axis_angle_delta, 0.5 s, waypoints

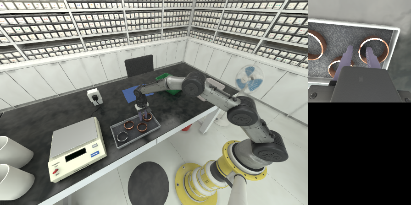R 501 295 821, 0 0 -100, 0 -100 0, 28. Camera 71 458 1410, 62 -36 -69, -51 -86 0

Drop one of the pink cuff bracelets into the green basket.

position: 0.0 0.0 0.4; rotation: 0.53 -0.84 0.11 0.2; gripper: 0.0
